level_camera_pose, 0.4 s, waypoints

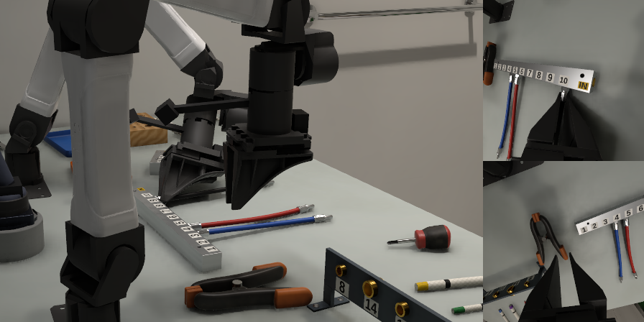R -3 359 983, -2 100 -1, -30 0 95, 21. L -122 460 1264, -9 76 -65, -40 57 72, 10. Camera 1278, 1 30 95, 100 -2 0
R499590496498600499470500595021 L470615566491576435460557572010

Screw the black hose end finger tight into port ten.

L469614566487582444458547578025
